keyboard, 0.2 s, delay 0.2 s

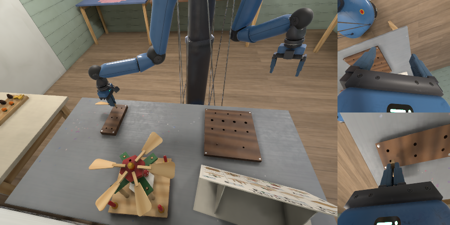R -400 665 672, 3 100 -1, -21 -1 -98, 9. L 522 488 645, 9 98 -17, 78 -18 -60, 94. Base. Camera 721, -6 76 65, 100 8 0

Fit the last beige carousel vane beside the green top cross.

R> d19 r20 s37 e5 x9
